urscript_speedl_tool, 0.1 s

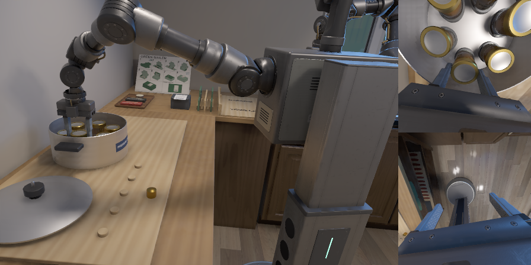R 516 174 1163, 0 100 0, 99 0 14, 110. L -397 382 865, 0 100 0, 100 0 1, 58. Base. Camera 508, 2 37 93, 100 -7 0

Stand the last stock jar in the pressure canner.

speedl(in_tool([0.000, 0.000, 0.000, 0.00, 0.00, 0.00]), a=5) # right
rq_move(0) # right
speedl(in_tool([-0.003, 0.002, 0.056, 0.00, 0.00, 0.00]), a=5) # left
rq_move(149) # left
set_base([0.000, 0.000, 0.00])
